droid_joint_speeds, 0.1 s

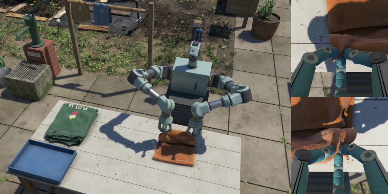R joints 119 23 -116 101 -91 85 -16, 483 -92 122, 1 0 -100, -50 -87 -1, 6, tips 0 -16 145, 11 2 146, -6 1 147. L joints 121 25 -118 106 -90 83 -13, 465 102 123, 1 0 -100, 50 -86 1, 6, tips 0 17 144, 11 -2 145, -4 2 146. Torso joints 251. Base. Camera 1659 89 1523, -71 -19 -68, -27 96 1

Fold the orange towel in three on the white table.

[-0.10, -0.08, -0.02, -0.36, 0.08, 0.09, -0.32, 0.73, 0.000, 0.000, 0.000, 0.000, 0.000, 0.000, 0.000, 0.000, 0.000, -0.09, -0.09, -0.04, -0.36, 0.07, 0.11, -0.33, 0.74, 0.000, 0.000, 0.000, 0.000, 0.000, 0.000, 0.000, 0.000, 0.000, 0.000, 0.000, 0.000, 0.00]
